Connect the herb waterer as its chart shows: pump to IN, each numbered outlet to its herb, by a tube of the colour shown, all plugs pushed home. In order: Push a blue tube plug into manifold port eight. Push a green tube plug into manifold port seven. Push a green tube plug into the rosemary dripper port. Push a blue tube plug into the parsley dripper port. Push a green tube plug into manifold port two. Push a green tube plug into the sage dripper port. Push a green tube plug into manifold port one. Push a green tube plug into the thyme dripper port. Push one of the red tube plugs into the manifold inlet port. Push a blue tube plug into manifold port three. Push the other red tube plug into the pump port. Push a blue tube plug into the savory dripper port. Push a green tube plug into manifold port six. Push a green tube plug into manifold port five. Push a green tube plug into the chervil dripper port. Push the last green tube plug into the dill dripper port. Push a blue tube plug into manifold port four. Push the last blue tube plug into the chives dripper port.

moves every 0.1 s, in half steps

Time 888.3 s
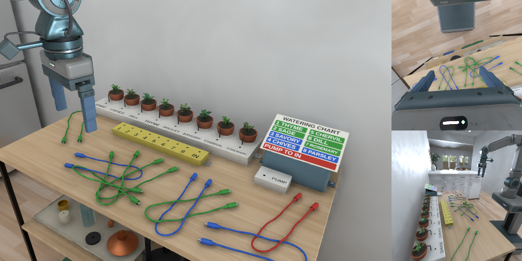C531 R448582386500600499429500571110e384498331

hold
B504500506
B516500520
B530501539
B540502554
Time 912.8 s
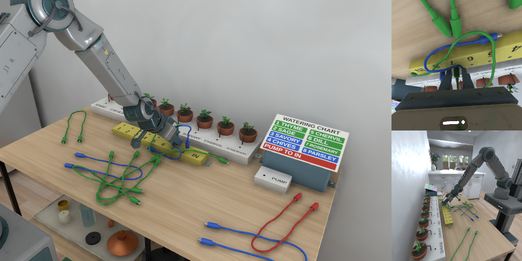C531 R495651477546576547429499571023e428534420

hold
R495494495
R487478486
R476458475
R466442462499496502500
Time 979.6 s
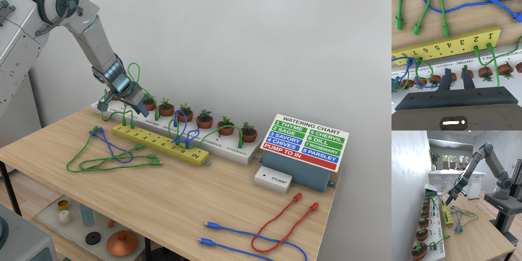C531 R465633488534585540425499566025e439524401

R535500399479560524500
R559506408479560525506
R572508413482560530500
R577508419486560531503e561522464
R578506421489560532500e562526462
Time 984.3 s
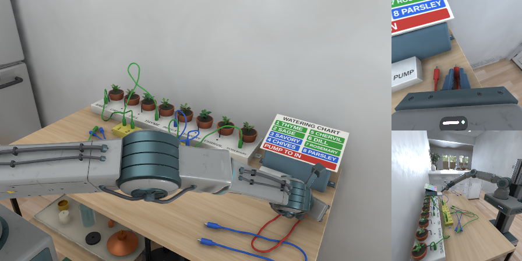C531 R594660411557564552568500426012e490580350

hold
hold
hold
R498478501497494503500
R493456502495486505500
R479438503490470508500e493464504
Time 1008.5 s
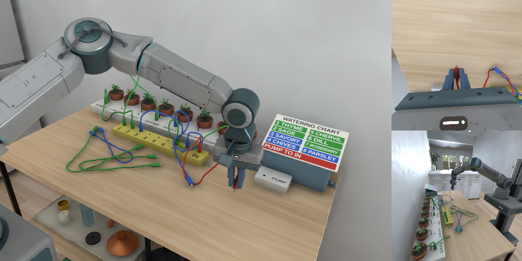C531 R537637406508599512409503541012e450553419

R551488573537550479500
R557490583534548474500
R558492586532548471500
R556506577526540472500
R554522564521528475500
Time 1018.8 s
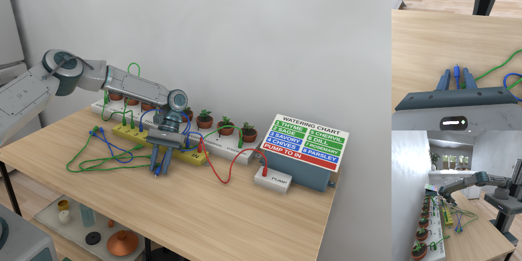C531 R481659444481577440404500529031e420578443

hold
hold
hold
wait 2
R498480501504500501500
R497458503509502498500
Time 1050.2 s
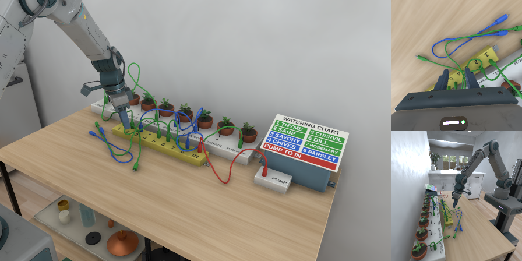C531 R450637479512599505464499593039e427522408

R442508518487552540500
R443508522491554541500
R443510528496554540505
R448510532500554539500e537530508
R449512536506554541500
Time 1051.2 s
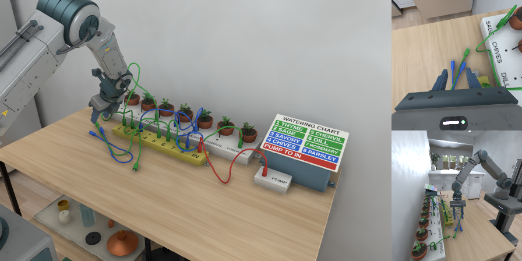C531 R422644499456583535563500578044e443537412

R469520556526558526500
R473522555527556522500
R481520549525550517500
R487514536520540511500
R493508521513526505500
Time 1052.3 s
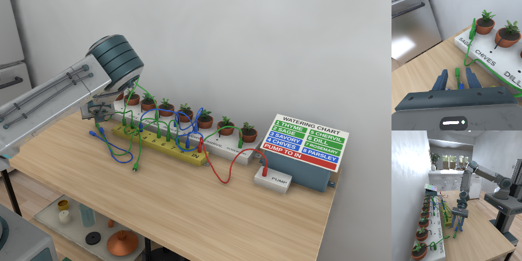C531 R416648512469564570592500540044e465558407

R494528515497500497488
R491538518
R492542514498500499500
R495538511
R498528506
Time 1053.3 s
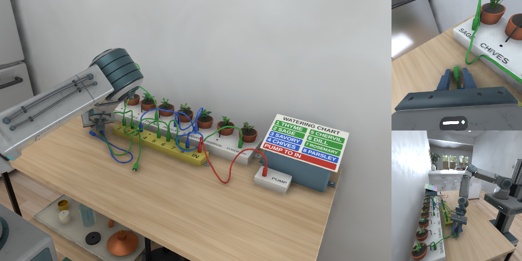C531 R413659516469566569591500541014e463567414

hold
hold
hold
hold
R500482500497498497500
R501460498493492496500
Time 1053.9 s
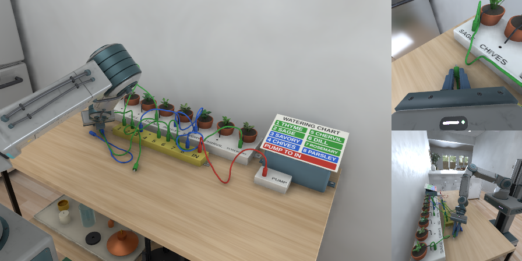C531 R414657516469567567591500542012e462565414

R504438485489478493500
R518432470484464490500e411378501
R535444453479454484500e418402499
R549464438476446481500
R560480429475444477500
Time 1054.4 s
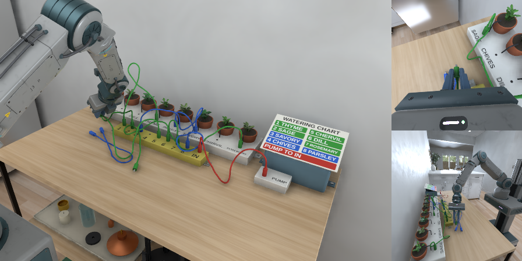C531 R423644505458581541568499573012e444540414

R563490425478442474500
R562492427482442473500
R566492430485442471500
R570492431487442470500
R572492432490442468500
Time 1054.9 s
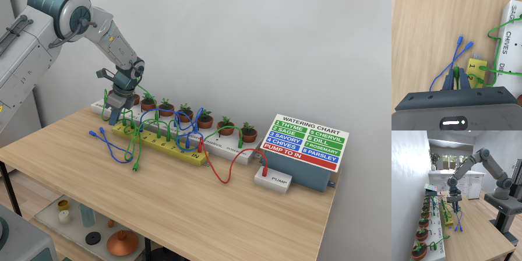C531 R440641486469595508521499598012e439534412

R577492433494442467500
R583490437499444465500
R589490443503444464500e498470468
R592488448505446464500e501470463
R598488451509448465500
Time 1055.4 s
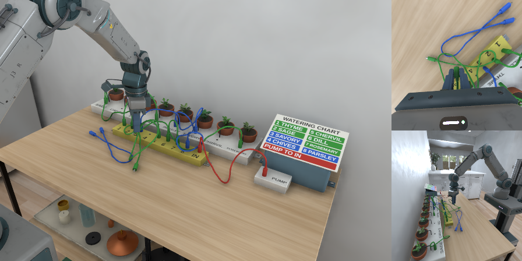C531 R464638470499600501468498595012e438527405

R598486455513448464500
R601486460517450467500
R604486467519454468500
R605486472522458471500
R604486473524460473500
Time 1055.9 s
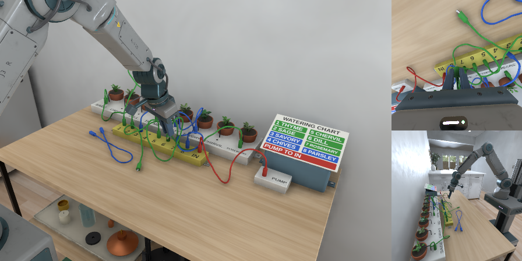C531 R492634461522594524430499571012e442521392

R604486475525460476500
R601488479528460478500
R597490494527464482500
R593492516524470486500
R575498544520480489500
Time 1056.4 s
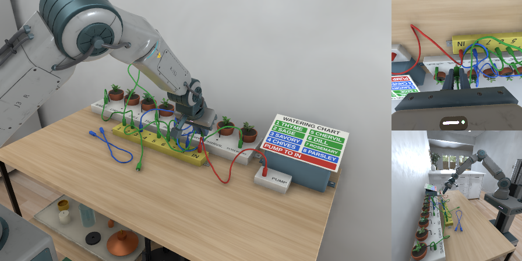C531 R518631461525581553410499544012e463529371

R554506564512492493500
R539514574507498498500
R535520573504500499500
R529532561
R522542551e518554542
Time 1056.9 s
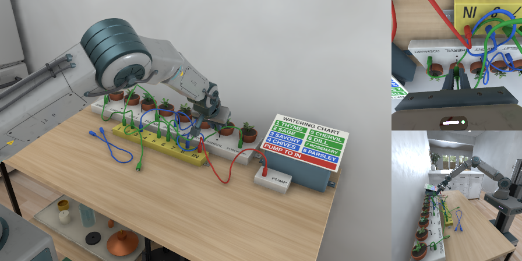C531 R528637479525578557409499542012e473545379

R513544537501502498500e514546533
R510538523e510534523
R503520511e505518514
R501506504e500504506
Re499500502
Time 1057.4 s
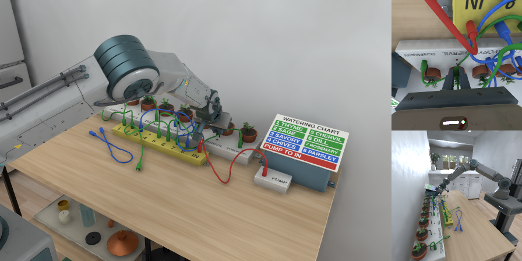C531 R530644483526578557410499543012e475553384

hold
hold
hold
R501500482
R502500461502500499500
R502498453
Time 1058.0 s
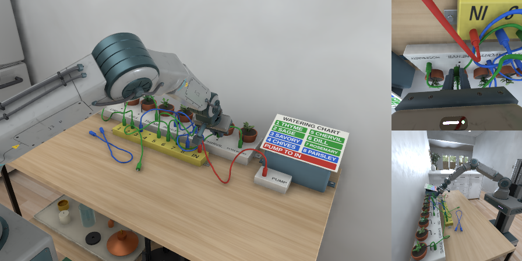C531 R530644478527577558410499543012e476551381

R500500459
R500500475
hold
hold
hold
hold
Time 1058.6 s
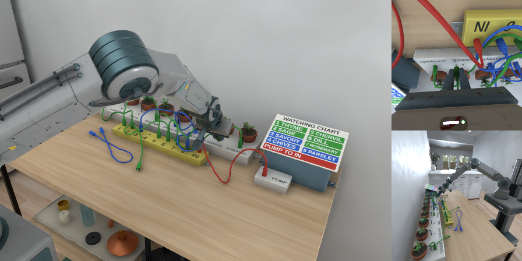C531 R530644473527577558410499543012e476549377

R499506512
R500512525
R498512532499500498500
R497506534
R497498534
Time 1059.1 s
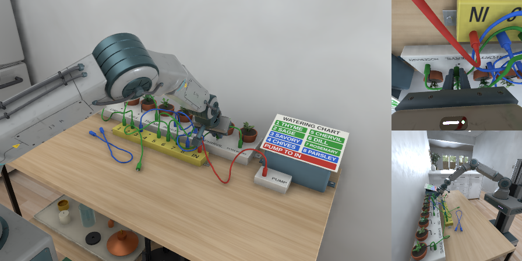C531 R530646481527577558409500542012e475552383

R499498529
R498498516
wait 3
R499500502
hold
hold
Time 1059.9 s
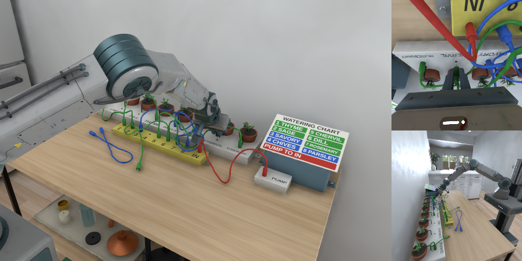C531 R529645484528577558410501543012e475553386

hold
R500502500
R500506500499500502500
R500512500
R500516500
R499518498
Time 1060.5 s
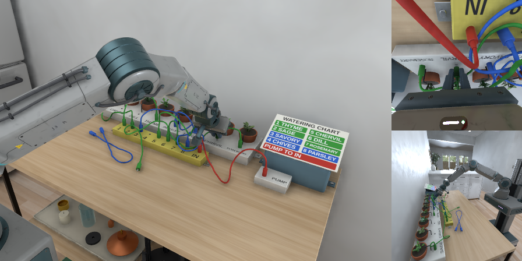C531 R529648483527577558410500543012e475555386

R499520498
R499526498
R497530497
R497530497
R497522497
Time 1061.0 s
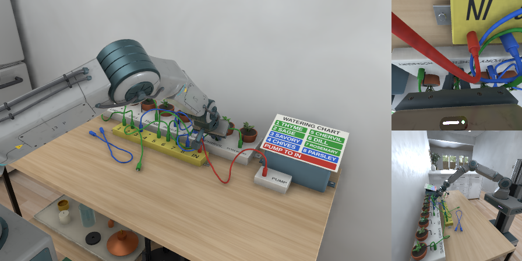C531 R529650483528576559410500543012e476555387

R499510498
R500500500
R500498500
hold
hold
R498498499500500500510
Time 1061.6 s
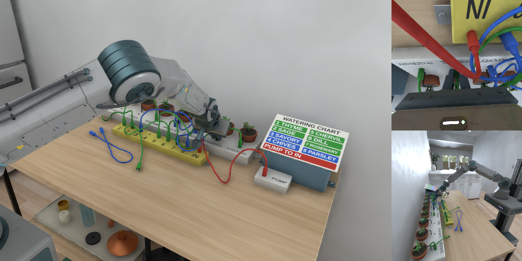C531 R529650483527577558409500542012e476556387

hold
hold
R500500500
R497492495
R490476483
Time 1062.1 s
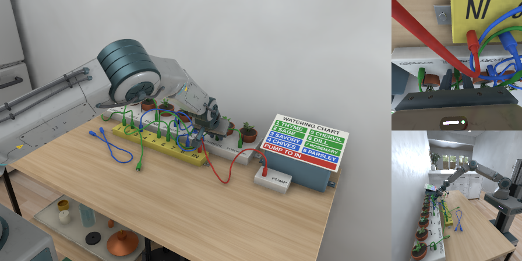C531 R529649483527577558409500543022e476555386

R484456465498498499500
R478440449
R469438436495498503500
R463452422491498504500
R450470415481496508504
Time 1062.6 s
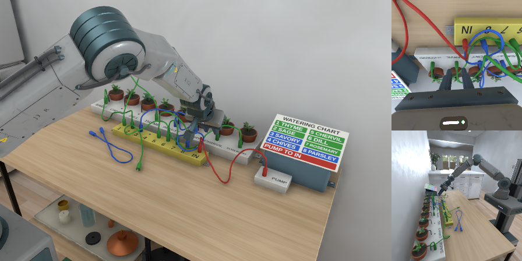C531 R522635468525580555409500541022e470538374

R433484414467492514500
R421496430455488521507
R416506451444486523500
R413512471438486523506
R413514484436486523500
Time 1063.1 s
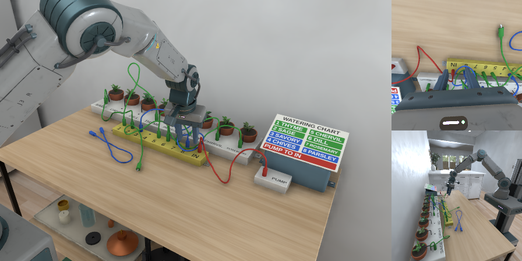C531 R501634452506598518405500532039e462529375

R416518490435486520504
R418524497435484518500
R418530503436482514500e493566608
R422534506435482512500e489580613
R425536511435482512500
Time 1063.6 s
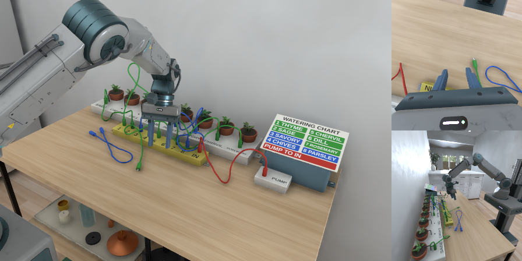C531 R480641451493591460401500517043e459543402

R428538514438482509500
R439536513445484504503
R453526513458488503500
R471516507475492502500
hold
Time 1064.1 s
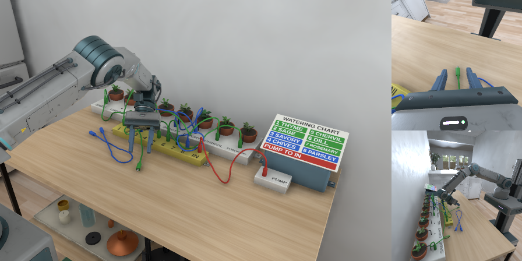C531 R465648454497565424400500504046e450564425

R498502499
R500500500500500500500
hold
hold
hold
R500514494504500501492
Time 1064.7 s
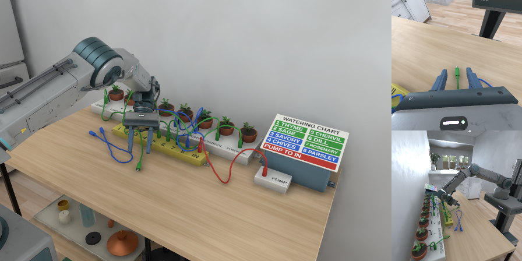C531 R465648454498564424400500503046e450565425

R500528485506500500485
R501536482506500500500
R502538484506500500500
R501536488
R500528494502500501500
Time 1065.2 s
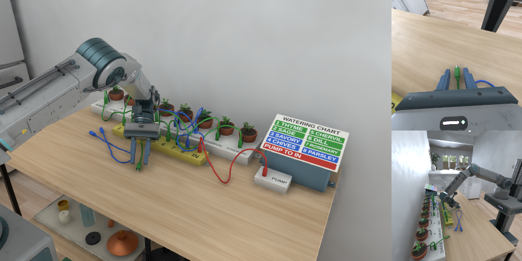C531 R465657450498568427400500503031e453565423

hold
R500504500
hold
R500500500500500500468
hold
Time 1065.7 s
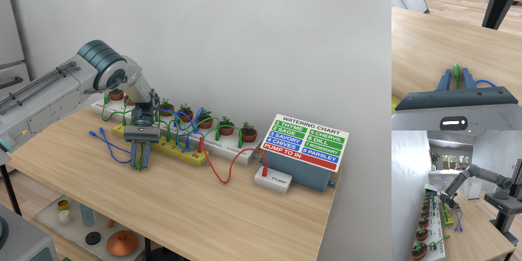C531 R465659450498568427400500503014e453566423

hold
hold
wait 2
R500478500504502501500
R497454503508504500500
R489434518523506498500e504430462
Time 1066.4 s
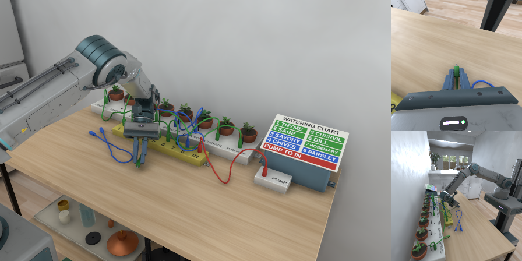C531 R465654450497571429400500505012e453561421

R476430535538512497500
R466440551553518495500
R460458566562520491500
R458470574565520488500
R459474576565520488500
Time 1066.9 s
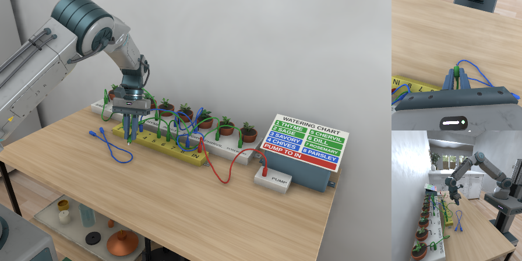C531 R456641465495596472402501520012e450538407

R461476579564518484500
R464476584565518482500
R463476587566516478500e440448486
R466476584562514477500e420454504
R474480570548510484500e419468518
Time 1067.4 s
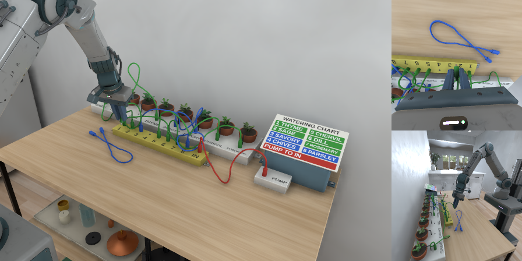C531 R446635487513595530407501536012e435522402

R486486554532506488500e434484524
R494492546525504490500e437492529
R493494544523504490500e418494536
R495492550523506490500e404502543
R509494568519504491500e424522553
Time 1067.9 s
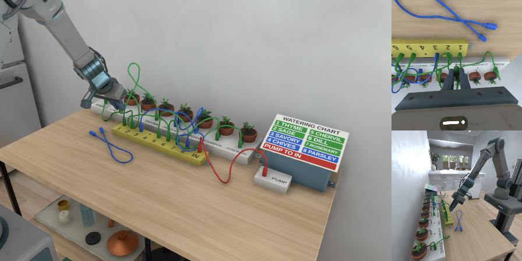C531 R444632501524582552409500541012e415520410

R526500583514502493500e463540554
R535510586510502494500e512550549
R537518578e538554543
R534532567504500499500e536556543
R525544554e525556540
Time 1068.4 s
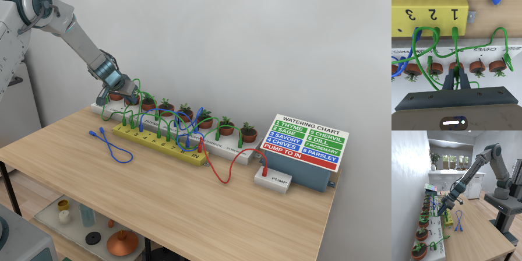C531 R451636522527577558409500543012e418533423

R517546538502500499500e512550534
R510536523e504536526
R506520510
hold
hold
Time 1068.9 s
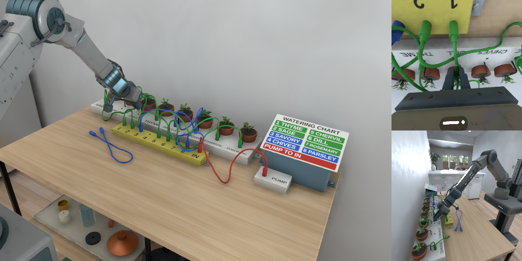C531 R454644527528576558409500542012e419541429

hold
hold
R502508501
R502516501
R502520501
R500520500
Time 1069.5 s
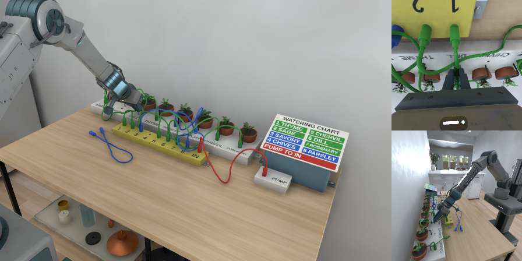C531 R454647527528576558409501543012e418543430

R500520500
R501522498
R499528498
R499532496
R499532496
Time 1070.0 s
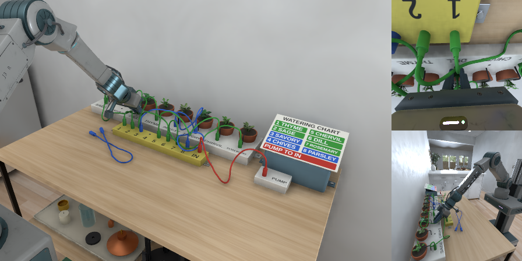C531 R454650527528575560409500542013e412545433

R499522496
R499512498
R500502500
R500500500
hold
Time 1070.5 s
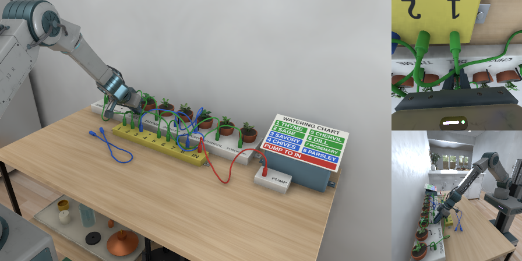C531 R454650527528576558409501542012e415545432

hold
R500500500500500500510
hold
hold
R502500501
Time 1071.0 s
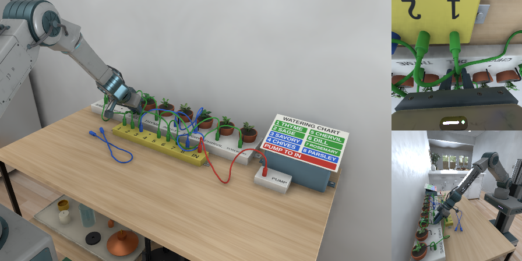C531 R454650527528576558409501542022e415545432

R498492493
R492476481
R484458467
R475444452498502499500
R469442436496506501500
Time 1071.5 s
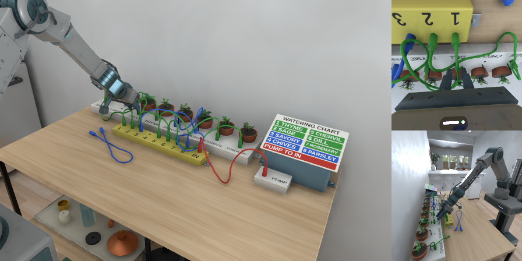C531 R451641521528576558410501543022e410536427

R464452422493512504500
R463468414487524509503
R459482411480536513500e519452445
R459494419475546518504e533472459
R463500437473552524500e534492482
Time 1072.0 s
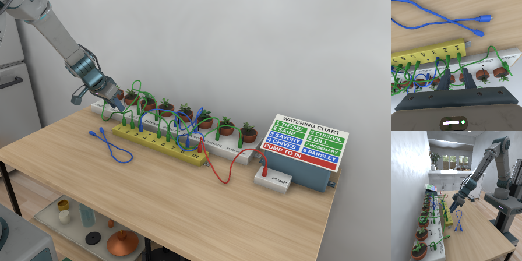C531 R441633499534586539424500565029e409521413

R464506455472554530505
R467508469475554533500
R471512476479554534504
R474512483483554535500
R474514489488554536500
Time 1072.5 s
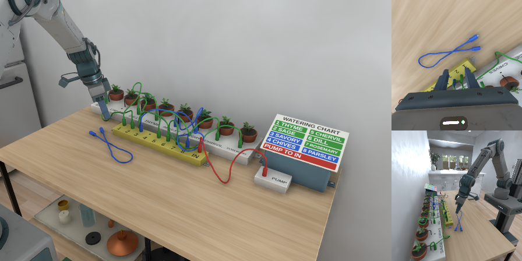C531 R432635490518598506466501594038e416525415

R475514493493554535500
R480514499495556534504
R481516503500556533500
R481516508504556534500
R485516511506556533500
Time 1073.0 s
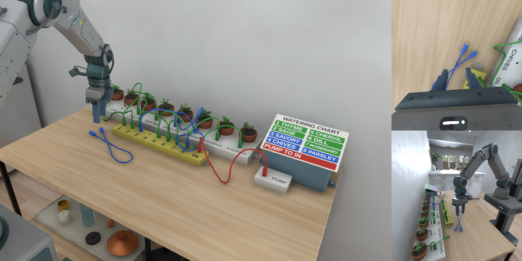C531 R426639490487599502518500598042e425530417

R488520515509556529503
R489520520513556528500e538508487
R492520523516558527500e541508484
R498520524519558523500
R497522528520556520500
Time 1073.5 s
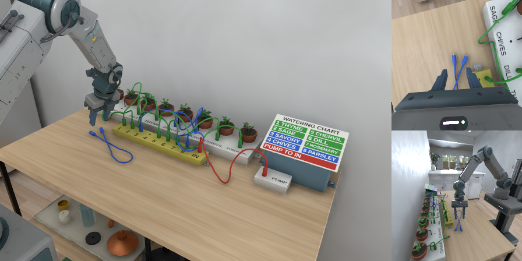C531 R423644495470591527567500575045e434532414

R499522529522556518500
R502518523521550514500
R504512518516536510500
R501508511509522504500
hold
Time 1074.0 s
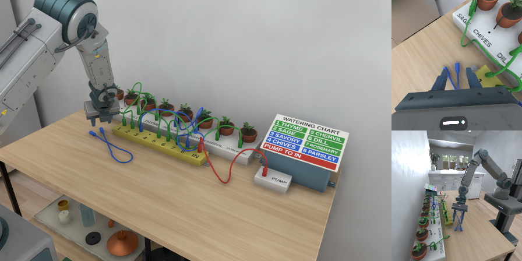C531 R424649501475582551590500543045e443535411

R500500500502502501500
hold
hold
hold
hold
hold
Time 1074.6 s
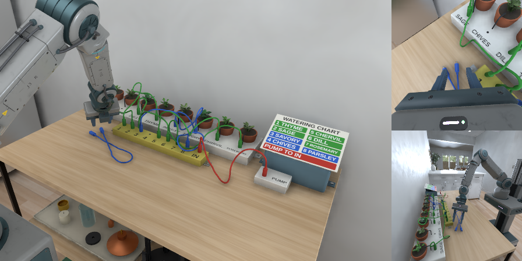C531 R424649501476582552591500542045e443536411

R496512507502500501493
R492526514504500501486
R491536518503500503500
R492540516503500503500
R495536511
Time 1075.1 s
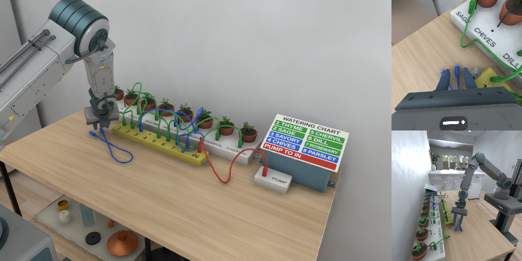C531 R422656505474580554591500542031e447543414

R498528506
R499514502
hold
hold
R500500500500500500468
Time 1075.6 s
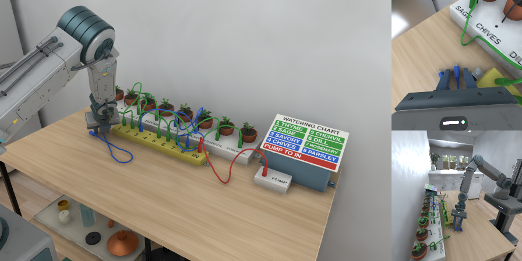C531 R421660505474580554591500542031e449547416

hold
hold
hold
hold
hold
R500480500499496498500
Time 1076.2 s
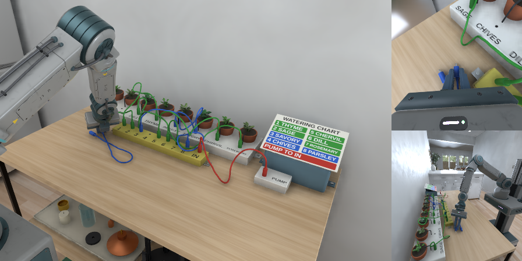C531 R421660505474580554591500543012e449547416

R501458498495490497500
R501440490487476493500
R506434479482462489500e437442496
R512444470477454484500e449458499
R520464464476448479500e459478506
